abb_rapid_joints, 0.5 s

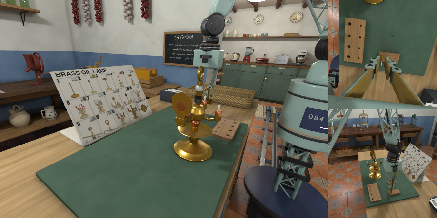R joints 53 37 121 0 21 -53, 417 -511 119, 0 0 -100, 0 -100 0, 18. Torso joints 162. Camera 1180 -260 355, -79 -50 -35, -55 84 3
MoveAbsJ [52.9,37.4,121.4,0.4,21.4,-53.4], vmax, fine, tool0;
g_MoveTo 18.0;
Set_torso [162.1];

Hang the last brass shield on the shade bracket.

MoveAbsJ [53.0,38.6,121.7,0.5,19.7,-53.5], vmax, fine, tool0;
